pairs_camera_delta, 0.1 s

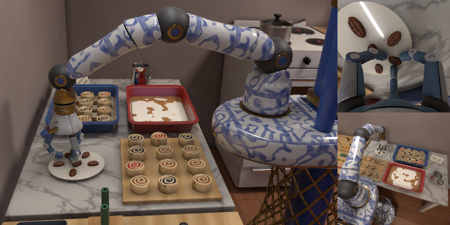R -298 133 1167, -4 91 40, -61 -34 72, 30, tips 0 -24 132, 19 11 132, -20 11 132. Base. Camera 631, 5 -91 -41

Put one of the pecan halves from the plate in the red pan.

position x=-1 y=+5 z=+3 rotation rx=+0.9 ry=+0.0 rz=+0.5 grip=-8 thumb thumb_x=+0 thumb_y=+4 thumb_z=+0 index index_x=-4 index_y=-2 index_z=+0 middle middle_x=+4 middle_y=-2 middle_z=+0 | base forward=+0 left=+0 turn_left=+0.0
